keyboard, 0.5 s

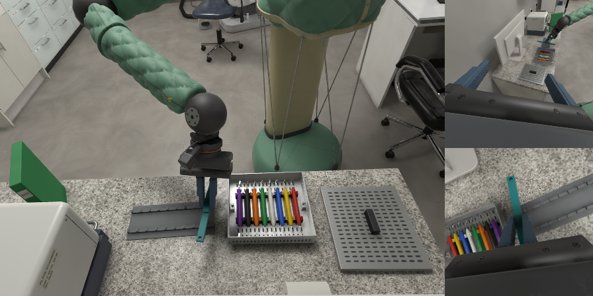R -82 560 333, -8 87 -49, -99 0 16, 14. L 640 199 342, -86 37 -36, -25 31 92, 110. Base. Camera 643, -6 75 66, 100 8 0

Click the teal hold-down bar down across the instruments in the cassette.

R> d22 r2 w1 e14 x14
